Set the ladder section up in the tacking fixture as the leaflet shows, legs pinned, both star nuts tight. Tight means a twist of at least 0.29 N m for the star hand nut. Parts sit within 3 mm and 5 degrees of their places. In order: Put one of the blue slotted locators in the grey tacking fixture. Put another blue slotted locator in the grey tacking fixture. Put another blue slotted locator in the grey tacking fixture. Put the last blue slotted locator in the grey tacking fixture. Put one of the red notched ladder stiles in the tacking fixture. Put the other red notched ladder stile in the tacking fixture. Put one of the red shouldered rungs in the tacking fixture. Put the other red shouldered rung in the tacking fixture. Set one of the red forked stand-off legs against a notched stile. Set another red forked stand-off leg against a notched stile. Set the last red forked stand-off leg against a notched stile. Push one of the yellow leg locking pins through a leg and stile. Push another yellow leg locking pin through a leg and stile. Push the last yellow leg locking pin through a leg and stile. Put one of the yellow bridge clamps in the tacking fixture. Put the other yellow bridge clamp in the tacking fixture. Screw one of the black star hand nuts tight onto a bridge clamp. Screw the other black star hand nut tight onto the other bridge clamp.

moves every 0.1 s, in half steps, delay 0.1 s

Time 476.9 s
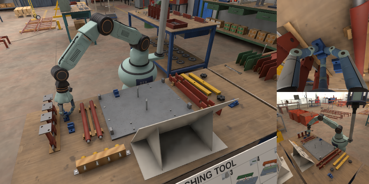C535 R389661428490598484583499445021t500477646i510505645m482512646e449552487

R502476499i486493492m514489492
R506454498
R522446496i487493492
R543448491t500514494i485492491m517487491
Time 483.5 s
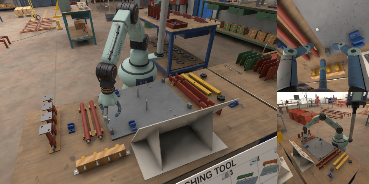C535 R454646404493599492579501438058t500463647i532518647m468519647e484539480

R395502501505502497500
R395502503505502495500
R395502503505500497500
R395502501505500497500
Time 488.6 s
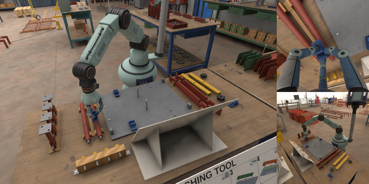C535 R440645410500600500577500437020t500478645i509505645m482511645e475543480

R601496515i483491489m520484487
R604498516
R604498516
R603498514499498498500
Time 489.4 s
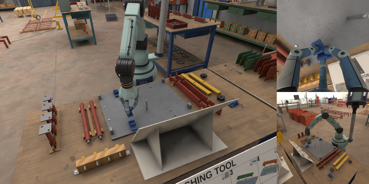C535 R486645417500600500578500437020t500478645i509505645m482511645e497531486

R601498515
R602498516i484492490
R601498515
R604498516
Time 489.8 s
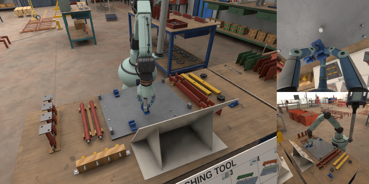C535 R512645421500600500578500437020t500478646i509505645m482511645e509529489

R601498515
R599498515
R593498515
R582498511
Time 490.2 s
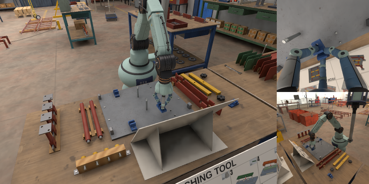C535 R532645424500600500578500437020t500478646i509505645m482511645e516529491

R558498507
R535500505
R516504504i485492491m520482486
R506508500
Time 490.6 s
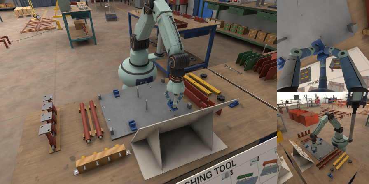C535 R545645425500600500578500437020t500478646i509505645m482511645e522530491

R502506499
hold
hold
hold
R501512502499500502500
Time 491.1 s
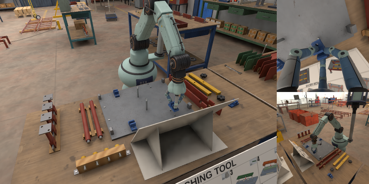C535 R546647426500600500578500437020t500478646i509505645m481511645e522531490

R501528504500498506500
R503532505500498506500
R503530503497500505500
R501524502
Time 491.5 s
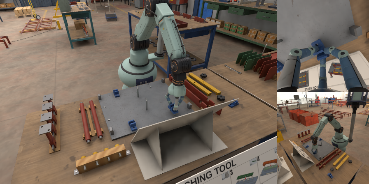C535 R546652426497600500578502438020t500478646i509505645m481511645e525534488

R501520502501500502500t500519490i486492491m520481485
R500516500
R500516500
R500510500
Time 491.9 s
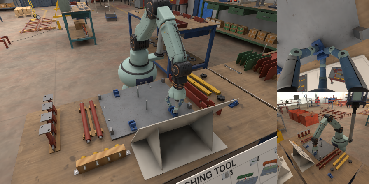C535 R546657426495600500578503438020t500478645i509505645m481511645e525535487

Ri487493492
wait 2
R500500500t500510496i493496497m511490494
Rt500500501i499500500m501500500
Rt500498500i502501500m498501500
Rt500496500i504502500m497502500
Rt500494499i512507500m495503500
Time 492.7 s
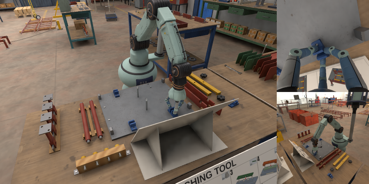C535 R547658426495600500578503438023t500476646i510506645m480512646e526536486

Rt500492500i516509500m494503500
Rt500496500i512507501m497502500
Rt500501501m499501501
Ri502501501
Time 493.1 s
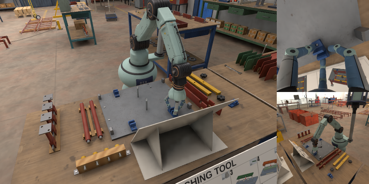C535 R546658426495600500578503438042t500469646i523513645m475515646e526536486

hold
hold
hold
R500482500t500494500i505503500m495503500
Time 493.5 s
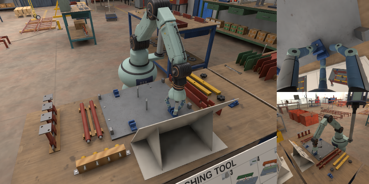C535 R546658426495600500578503438042t500472647i525514646m475515647e526536486

R502464501t500491500i507504500m493504500
R511460503
R526464505500502500500t500496500
R550472509500506500500
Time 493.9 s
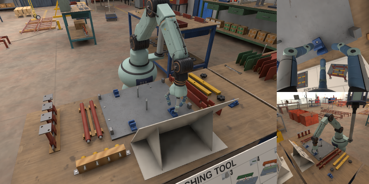C535 R549650427495600499578503437057t500463647i532518646m469518647e526532490

R570480513499508498500
R587486516499510498500
R600492519499512498500
R605496522499514498500
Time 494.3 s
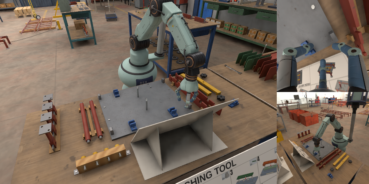C535 R565647430496600499574502432058t500463647i532518646m468519647e530533492

R605498520499516498500
R603500520501516498500
R605500520501516496500
R605500520499516496500
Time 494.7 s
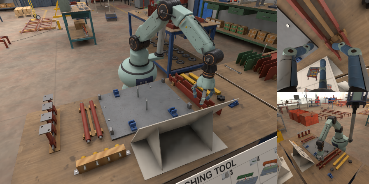C535 R588646435497600500565502424058t500463647i532518646m468519647e541538492

R603500520499516496500
R603500520499516496500
R603500520499516498500
R605502520499516498500
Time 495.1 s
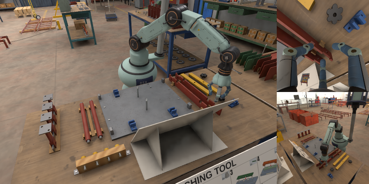C535 R611646439498600500555501416058t500463647i532518646m468519647e553547493

R604504518499514496500
R595504516499510496500
R583504515499508498500
R560508509499506498500
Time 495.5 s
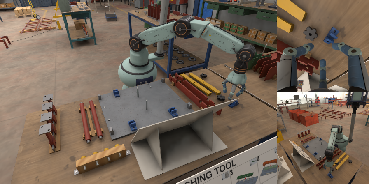C535 R633647443499600500547500412058t500463647i532518646m468519647e565561494

R536512505
R518518499499502498500
R508522498
R501516498
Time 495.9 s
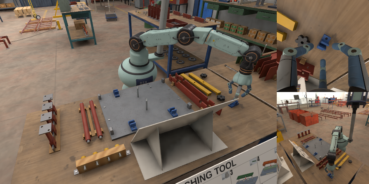C535 R641650444500600500544500410058t500463647i532518646m468519647e571573495

hold
R500500500
hold
R500502500t500505500i496498500m505497500
R499520504502500499500
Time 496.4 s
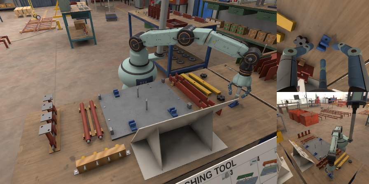C535 R641651444500600500544500410058t500463647i532518646m468519647e571574495

R498538507502498499500t500505500
R499544504t500505500i496498500m505497500
R501538502t500505500i496498500m505497500
R500522500t500505500i496498500m505497500
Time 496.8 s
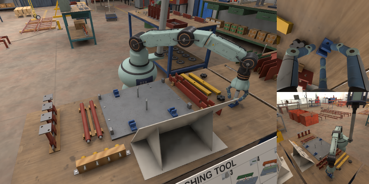C535 R640659445500600501545500411046t500470647i528516646m474515647e572576494

Rt500505500i496498500m505497500
Rt500505500i496498500m505497500
Rt500505500i496498500m505497500
Rt500505500i496498500m501499499
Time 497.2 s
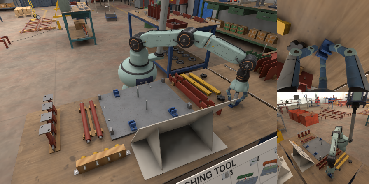C535 R640661444500600500545500411035t500476647i523514646m479513647e572577494

Rt500505500i496498500m500500499
Rt500505500i501500500
Rt500505500i501500500
Rt500505500
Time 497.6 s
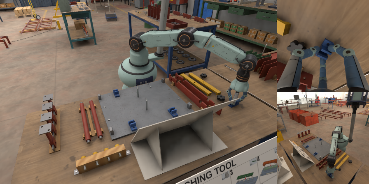C535 R640661445500600500545500411029t500482647i521513647m479512647e572577494

Rt500505500
Rt500503499i496498499m504498499
Rt500509495i487493494m513493494
Rt500512493i482490491m518490491
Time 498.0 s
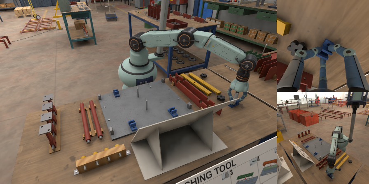C535 R640661445500600500545500411026t500486647i521512646m479512646e572577494

Rt500512493
hold
Ri483492492m517491491
R500496500m518491491
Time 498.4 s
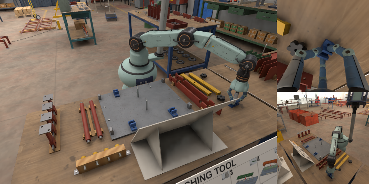C535 R640661445500600500545500411021t500488645i520510645m481510646e572577494

R500476500500498500500t500511494i482491491
R498454501500494500500m519491490
R498438501500488500500i481491491
R497432503500484500500t500512493i480490489m520490489
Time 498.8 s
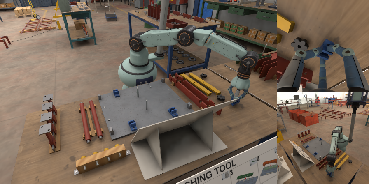C535 R640654444500600500548500412021t500488645i520510645m481510645e571575494

R490440509500482500500t500514492i478489488m523489487
R482452517500480500500
R469462531500476500500
R454468545500470500500i477490488
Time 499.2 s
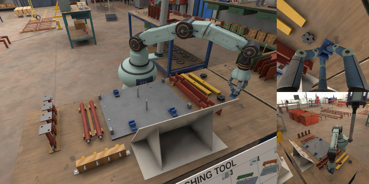C535 R637643447501600500560500420020t500489644i519509645m481510645e568564496

R439476558500460500500
R429482567501452502500
R424488572501448502500
R424492574502446501500
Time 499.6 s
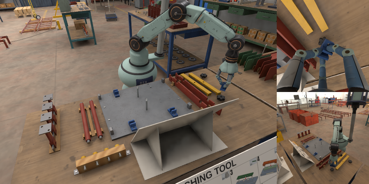C535 R624638460501600500583499444020t500489644i519509645m481510645e558543504

R424496574502444501500
R424498574501442502500
R424498574501444502500
R422498574502446501500t500512493i477491487
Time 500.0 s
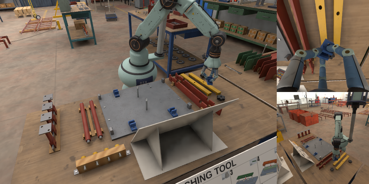C535 R607638477501600500599499484020t500489644i519509645m481510645e546527513

R424498572502450501500
R426498571501454502500
R429498568501460502500
R434498565501468502500
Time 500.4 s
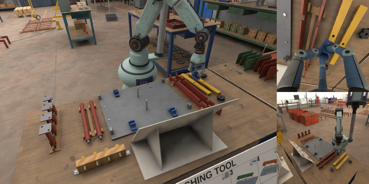C535 R590638493501600500598499521020t500489644i519510645m481510645e534517521

R449498551501478502500
R466498534502486501500
R482498517
hold
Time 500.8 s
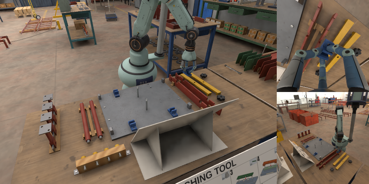C535 R580638503500600500593500536020t500489644i519510645m481510645e526512527

hold
Rt500512494i476492487m524490486
hold
B499498500
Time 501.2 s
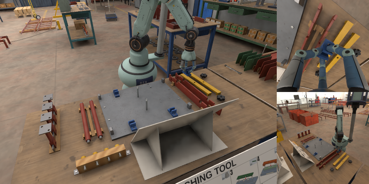C535 R580638503500600501593500536020t500489644i519510645m481510645e525512528

B498493500
B496488500
B495484500
B493480499
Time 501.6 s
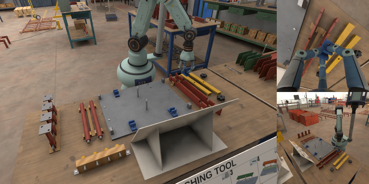C535 R576638503500600501593500536020t500489645i519510645m481510645e522512527

B492475499
B491472500
B490470500
B489468499
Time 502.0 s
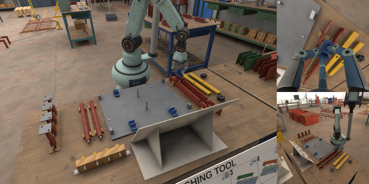C535 R564638502500600501593500536020t500489645i519510645m481510645e511512527

B488465499
B488464499
B488463499
B488464500
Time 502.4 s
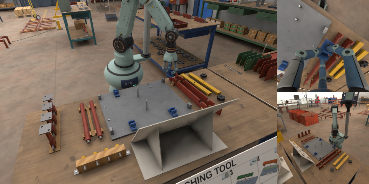C535 R548638501500600501594500535020t500489645i519510645m481510645e495512526

B488464500
Rt500511495m525490486 B488465499
B489468499
B490470499
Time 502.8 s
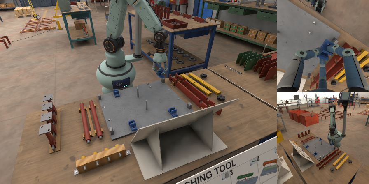C535 R531638501500600501594500535020t500489645i519510645m481510645e478512525

B491472500
B492476500
B494480500
B495484499
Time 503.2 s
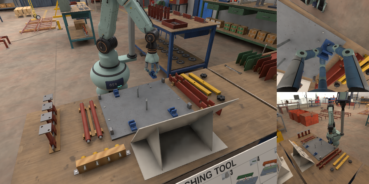C535 R519638500500600501594500535020t500489645i519510645m481510645e465512525

B496489500
B498494500
hold
Rt500510494i475492486m526490485
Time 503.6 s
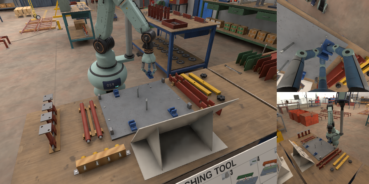C535 R514638500500600501594500535020t500489645i519510645m481510645e460512524

hold
hold
hold
R501516502
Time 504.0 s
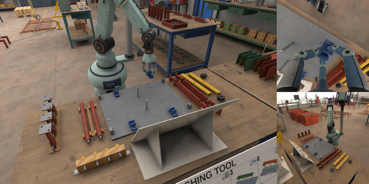C535 R515638500500600501594500535020t500489645i519510645m481510645e460512524

R501532504500498500500
R501540504
R501538502498498499500
R498522501
